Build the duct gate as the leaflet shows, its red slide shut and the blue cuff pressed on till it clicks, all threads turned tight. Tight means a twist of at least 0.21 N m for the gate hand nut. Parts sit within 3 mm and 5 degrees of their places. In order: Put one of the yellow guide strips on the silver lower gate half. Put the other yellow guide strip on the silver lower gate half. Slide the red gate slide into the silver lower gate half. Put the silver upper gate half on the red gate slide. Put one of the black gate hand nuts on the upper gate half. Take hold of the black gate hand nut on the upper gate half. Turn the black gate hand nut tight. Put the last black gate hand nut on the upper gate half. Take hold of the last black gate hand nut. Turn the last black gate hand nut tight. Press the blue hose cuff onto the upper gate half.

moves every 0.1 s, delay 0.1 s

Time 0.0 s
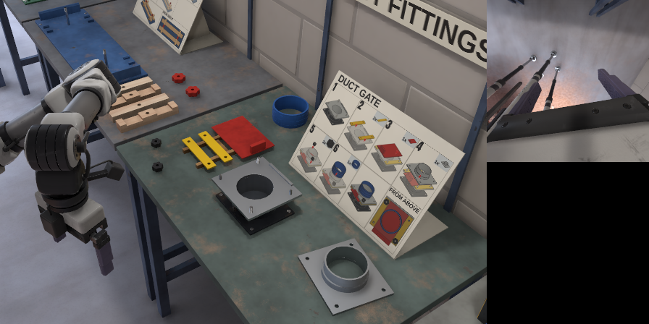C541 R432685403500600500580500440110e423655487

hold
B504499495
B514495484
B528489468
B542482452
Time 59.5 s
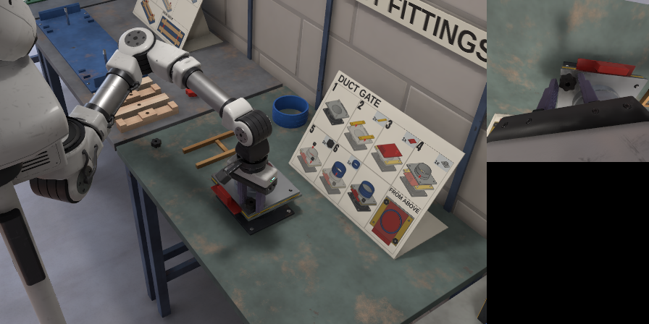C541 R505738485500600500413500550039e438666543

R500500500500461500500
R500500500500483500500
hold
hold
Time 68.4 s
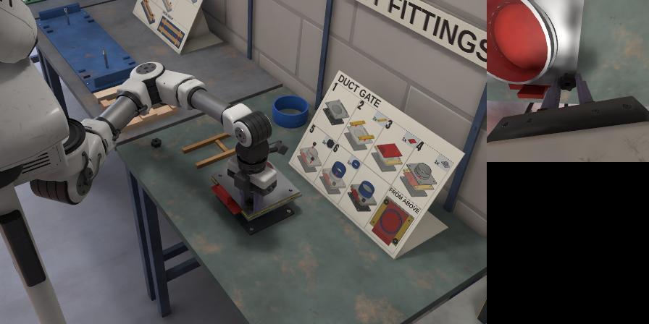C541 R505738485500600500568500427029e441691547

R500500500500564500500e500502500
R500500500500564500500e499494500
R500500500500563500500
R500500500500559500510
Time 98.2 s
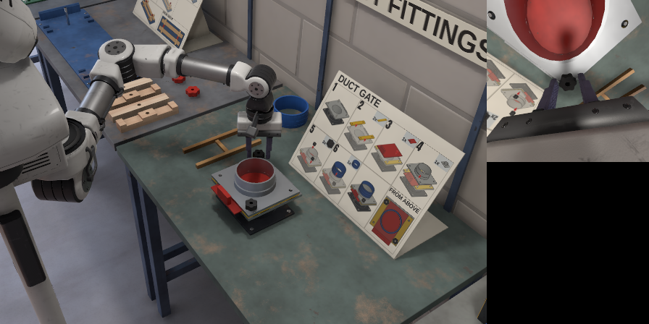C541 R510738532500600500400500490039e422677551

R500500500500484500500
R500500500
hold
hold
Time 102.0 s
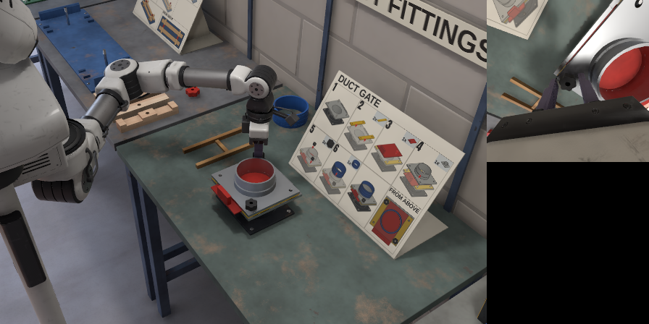C541 R510738532500600500501500400040e424692553

R500500500500437500500
R500500500500436500500
R500500500500436500500
R500500500500437500500
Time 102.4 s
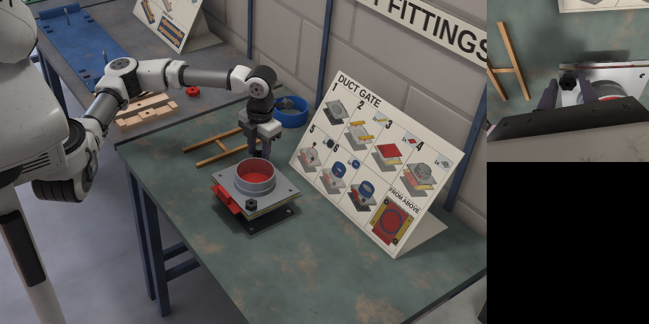C541 R510738532500600500577500436040e424691553

R500500500500437500500
R500500500500437500500
R500500500500436500500e499498500
R500500500500437500500
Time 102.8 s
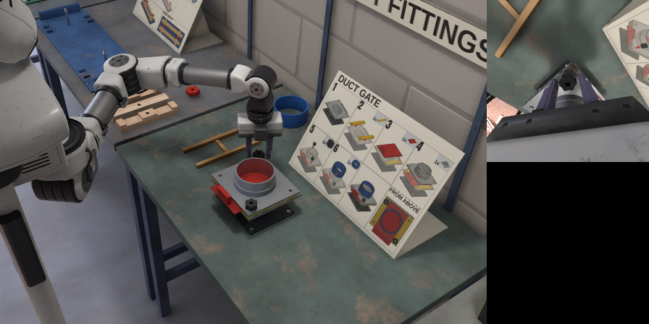C541 R510738532500600500598500518040e423688553

R500500500500437500500
R500500500500437500500
R500500500500436500500
R500500500500436500500
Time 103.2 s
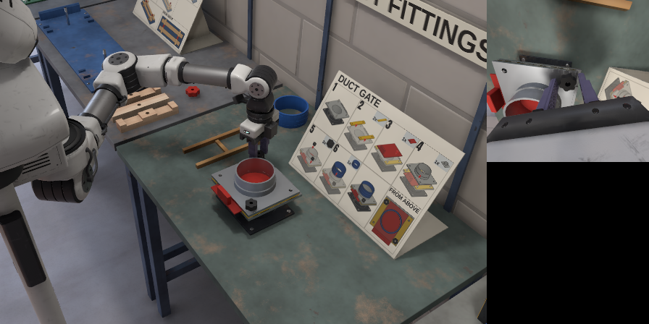C541 R510738532499600500550500587040e423687553

R500500500500437500500
R500500500500437500500e498496500
R500500500500437500500
R500500500500437500500
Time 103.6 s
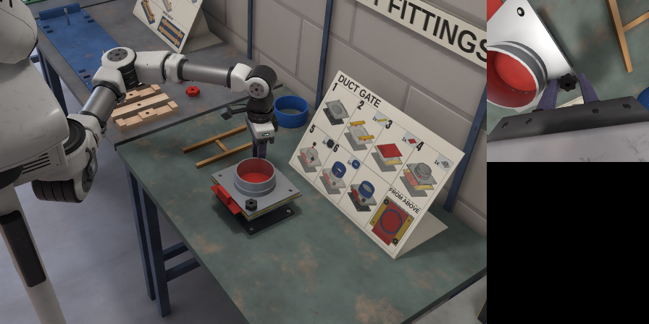C541 R510738532500600500465500594040e423684552

R500500500500437500500
R500500500500437500500
R500500500500436500500
R500499500500436500500
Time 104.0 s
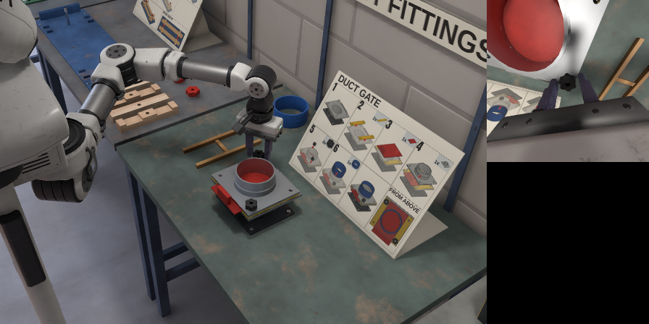C541 R510738532500600500406500534040e422680552

R500500500500441500481
R500500500500461501500
R500500500
R500500500500497500500
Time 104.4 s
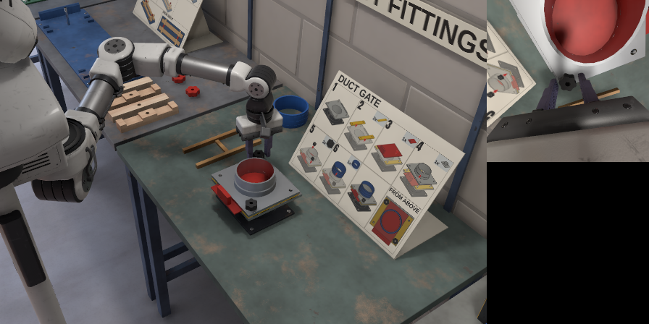C541 R510738532500600500409500460040e422676551

hold
hold
hold
hold
R500500500500524500500e499508502
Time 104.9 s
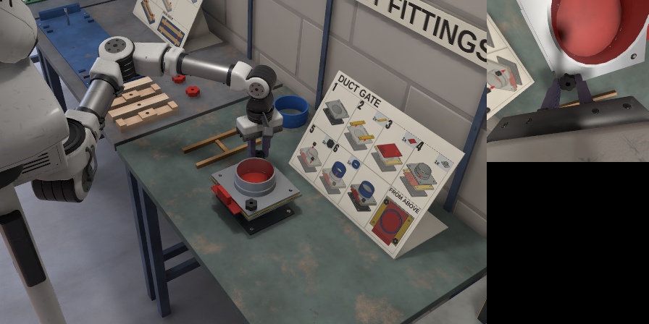C541 R510738532500600500410500457029e422676551

R500500500500549500500
R500500500500563500500
R500500500500563500500
R500500500500563500500
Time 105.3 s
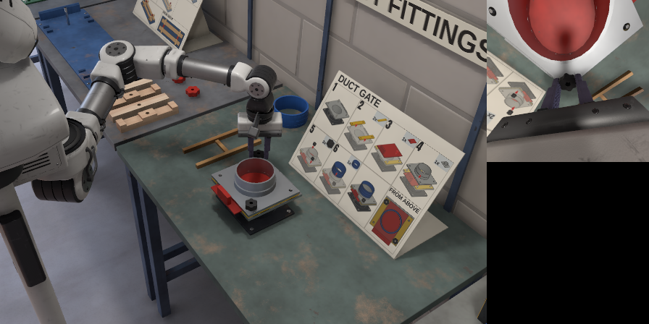C541 R510738532500600500400500508029e423679552

R500500500500563500500
R500500500500563500500
R500500500500563500500
R500500500500564500500e499512502
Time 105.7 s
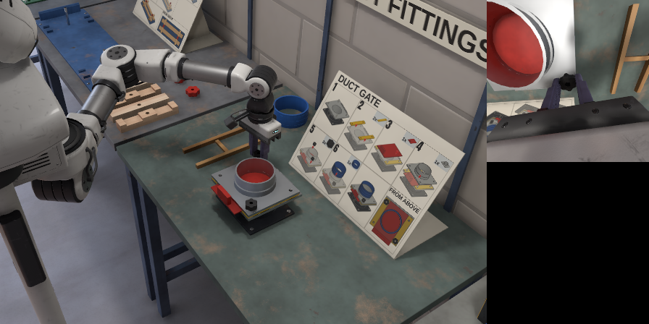C541 R510738532500600500442500581029e423682552

R500500500500564500500
R500500500500563500500
R500500500500563500500
R500500500500563500500
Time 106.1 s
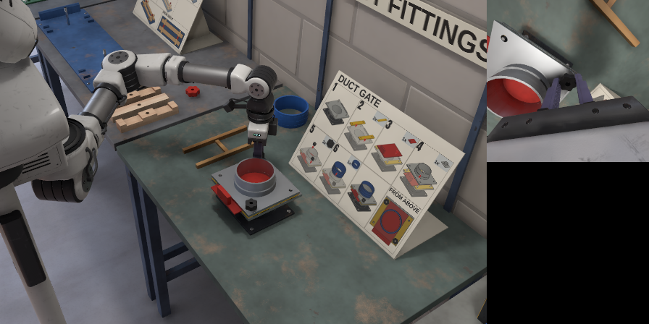C541 R510738532500600500515500599029e423686553

R500500500500564500500
R500500500500564500500
R500500500500564500500
R500500500500563500500
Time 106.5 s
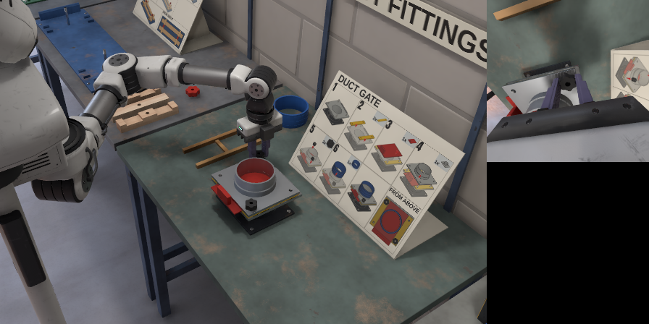C541 R510738532500600500590500543029e423688553

R500500500500563500500
R500500500500563500500e502507500
R500500500500563500500
R500500500500563500500
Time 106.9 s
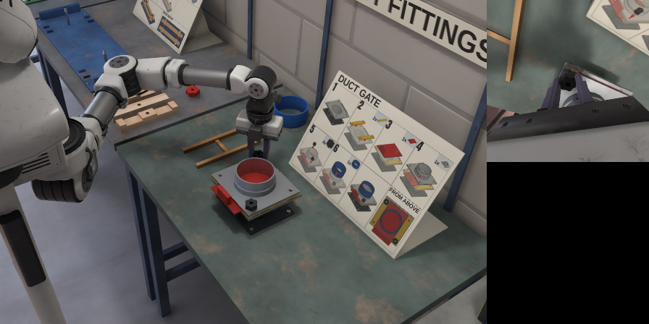C541 R510738532500600500591500458029e423690553

R500500500500564500500
R500500500500564500500
R500500500500560500510
R500500500500539500500
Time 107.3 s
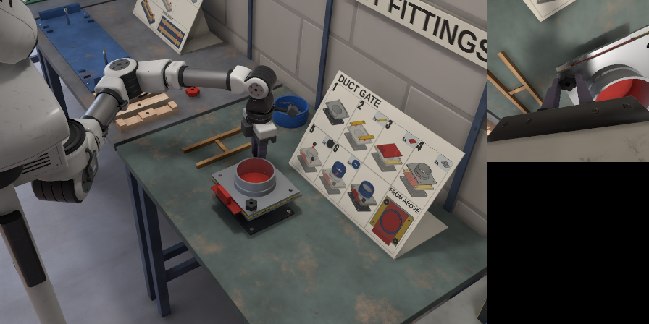C541 R510738532500600500526500404029e423692553

R500500500500516500500
R500500500500503500500
hold
hold
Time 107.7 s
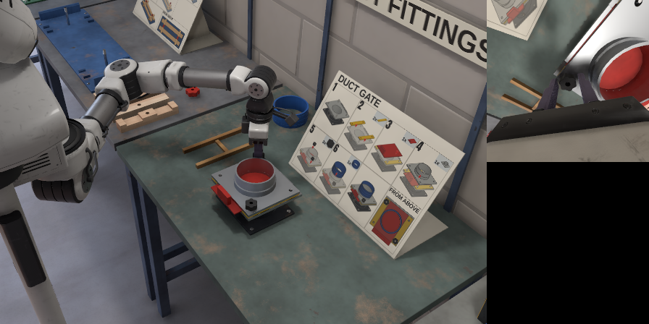C541 R510738532500600500492500400039e424692553

hold
hold
R500500500500476500500
R500500500500451500500e500499500
R500500500500437500500
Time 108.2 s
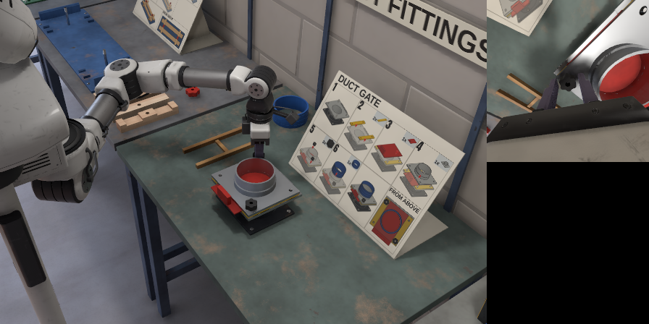C541 R510738532500600500512500401039e424692553

R500500500500437500500
R500500500500437500500
R500499500500437500500
R500499500500437500500e499497500
